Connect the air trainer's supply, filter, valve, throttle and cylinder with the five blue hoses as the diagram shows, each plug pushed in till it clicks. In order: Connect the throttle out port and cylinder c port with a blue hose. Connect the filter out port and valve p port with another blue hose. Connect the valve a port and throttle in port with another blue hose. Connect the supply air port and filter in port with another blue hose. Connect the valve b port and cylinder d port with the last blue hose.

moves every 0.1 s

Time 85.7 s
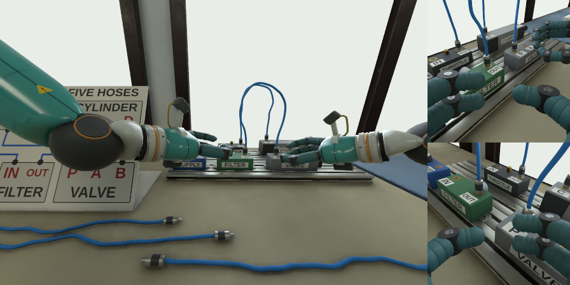C517 R546538343437533570571490569025t500478630i512520631m488520631e623470260 L502529332572523566566506425025t500521629i512480631m488480631e403463284

R489503491492494493500 L469495471491514511500
R488501491491494492500 L468496472492514511500
R487503491491494492500 L465498472492514512500
R485503492491492492500 L463499473493513512500
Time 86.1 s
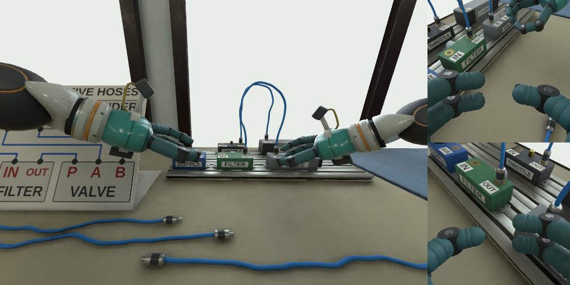C517 R540539338436550558563492577025t500478630i512520631m488520631e620464263 L486527317579544543546504411025t500521629i512480631m488480631e387452270

R484502491490491491500 L461500474493513513500
R483502490490491489500 L457502475494512514500
R481501489491490488500 L452503477495511515500
R481501488491489488500 L452504477495511515500
